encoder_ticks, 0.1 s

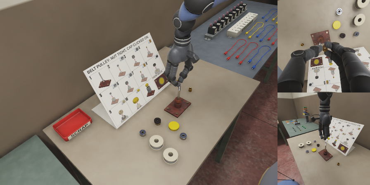R joints 141 43 -121 127 -73 31 99, 591 -226 189, 1 0 -100, 35 94 1, 3, tips 0 -14 176, 15 11 178, -15 12 178. Torso joints 540. Base. Camera 277 385 743, 49 -55 -67, -78 -62 -7
3647,2533,671,3489,1214,2402,3179,3,0,-14,176,15,11,178,-15,12,178,540,0,0,2048

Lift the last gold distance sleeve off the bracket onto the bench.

3632,2476,700,3476,1237,2416,3234,0,0,-6,173,15,6,176,-15,6,175,541,0,0,2048
